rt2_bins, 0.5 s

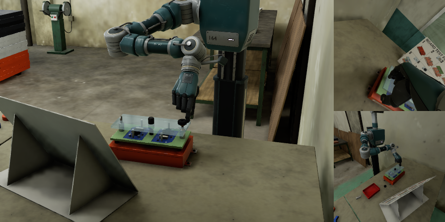R 495 55 132, 1 -1 -100, 98 20 1, 31, tips 15 14 125, 17 77 125, 6 43 74, -10 40 66, -21 39 59. Base. Camera 1604 541 624, -83 -42 -37, -46 89 0

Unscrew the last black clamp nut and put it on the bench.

0 140 112 128 128 128 128 168 128 128 128 127 130 129 128 128 128 128 128 128 128 128 128 128 128 128
